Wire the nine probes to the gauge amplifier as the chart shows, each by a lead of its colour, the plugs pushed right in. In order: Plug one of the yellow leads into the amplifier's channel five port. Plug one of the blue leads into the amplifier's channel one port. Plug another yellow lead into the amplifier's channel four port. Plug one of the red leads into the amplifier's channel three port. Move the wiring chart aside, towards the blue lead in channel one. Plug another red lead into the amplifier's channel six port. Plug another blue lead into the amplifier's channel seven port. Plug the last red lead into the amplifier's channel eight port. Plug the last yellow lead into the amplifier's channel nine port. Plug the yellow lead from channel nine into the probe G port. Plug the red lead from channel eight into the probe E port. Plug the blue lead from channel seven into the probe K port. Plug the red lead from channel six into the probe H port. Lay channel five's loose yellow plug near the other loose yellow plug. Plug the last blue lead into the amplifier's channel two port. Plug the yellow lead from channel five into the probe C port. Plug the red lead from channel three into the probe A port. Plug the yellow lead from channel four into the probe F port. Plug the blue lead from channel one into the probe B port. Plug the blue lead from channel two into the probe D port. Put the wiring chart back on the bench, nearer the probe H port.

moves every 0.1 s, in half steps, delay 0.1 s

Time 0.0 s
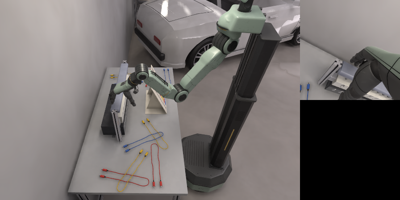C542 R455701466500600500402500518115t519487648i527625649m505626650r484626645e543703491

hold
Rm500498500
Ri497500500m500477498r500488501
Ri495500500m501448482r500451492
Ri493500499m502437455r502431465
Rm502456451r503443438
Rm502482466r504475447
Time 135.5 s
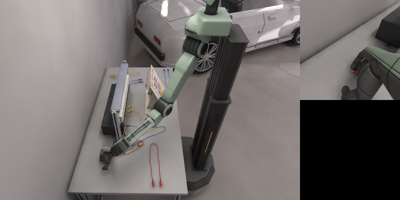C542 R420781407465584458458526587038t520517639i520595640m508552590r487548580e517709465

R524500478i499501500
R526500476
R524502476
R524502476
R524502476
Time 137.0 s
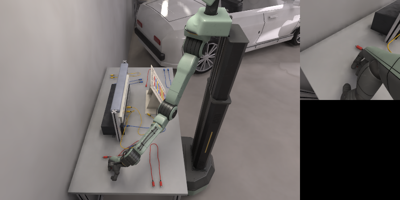C542 R437779391465584458458526587029t522522631i522589632m508552590r487548580e523708457

R504448508t500507499i500495500
R504448508i500495500
R504462506t501500500i500497500
R502478504t501500500
R502492502t500502500i500499500
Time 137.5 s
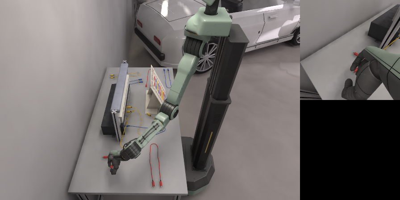C542 R438766392465584458458526587015t522532629i523580631m508552590r487548580e526711460

Rt500502499i501496499m500500499r500500499
R500500500t499500500i500499500m499500500r500500499
Rt500501500i500501500r499500500
R500496500r500500501
R500486500i500501500
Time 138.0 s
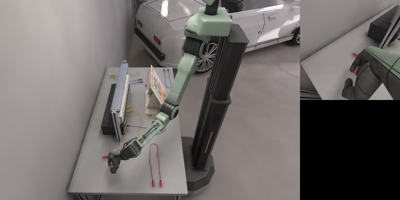C542 R438765393465584458458526587012t522533628i523578630m507552589r486548579e526711460

R498474502m501500500
R498464506t500499500
R498462516504502502500
R496478536508504506500
R494500554510504510500
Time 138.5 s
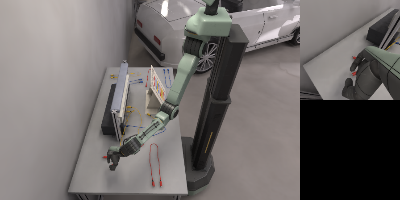C542 R438757394464584459458525588012t522534628i523579631m508552590r487548580e526711461

R493524574512506512500
R491536588516508514500
R489544590516508516500
R487548582514506514500
R487548562512504510500
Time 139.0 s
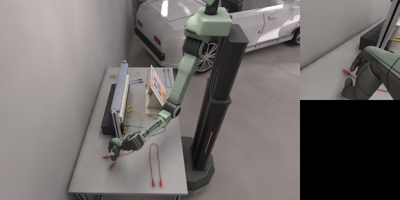C542 R435763416452583472462509592013t522534628i523579631m508552590r487548580e531719471

R484544538508504508500
R482536514
R484526500502502502500
R492512498
hold
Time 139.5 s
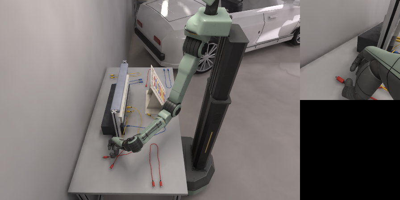C542 R430774425447582479464500593013t522534628i523579631m508552590r487548580e531720474

hold
hold
hold
R492510496
R484518492500502500500
